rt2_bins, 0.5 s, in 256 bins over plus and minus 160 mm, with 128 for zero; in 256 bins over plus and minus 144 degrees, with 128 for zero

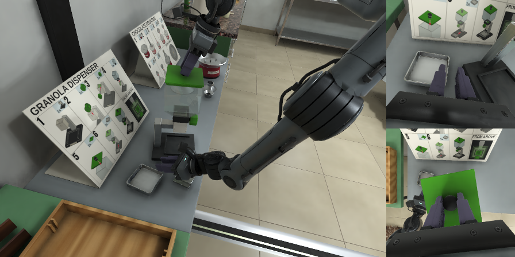R 504 143 360, 34 8 -94, 21 -98 -1, 29. L 527 292 63, 86 -17 -48, -20 -98 0, 24. Base. Camera 390 758 667, 8 -75 -66, -97 -20 11

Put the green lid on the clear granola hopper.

0 127 128 110 128 128 128 204 128 128 128 128 128 128 191 128 128 128
